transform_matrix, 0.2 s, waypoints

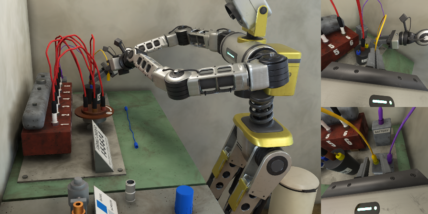R 625 -432 103, 81 21 -55, 24 -97 -1, 30. L 551 -270 202, 51 -76 -41, -83 -56 0, 2. Base. Camera 571 1270 608, -15 -92 -35, -99 14 4
right matrix: 0.533 0.242 0.811 0.625 0.126 -0.970 0.207 -0.432 0.837 -0.008 -0.547 0.103; gripper: 0.030
left matrix: 0.228 -0.830 0.509 0.551 -0.338 -0.558 -0.758 -0.270 0.913 0.001 -0.407 0.202; gripper: 0.002
base: 0.000 0.000 0.000

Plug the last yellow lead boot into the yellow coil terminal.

right matrix: 0.535 0.272 0.800 0.606 0.151 -0.962 0.227 -0.429 0.831 -0.001 -0.556 0.116
left matrix: 0.228 -0.830 0.509 0.550 -0.338 -0.558 -0.758 -0.270 0.913 0.001 -0.407 0.202; gripper: 0.000
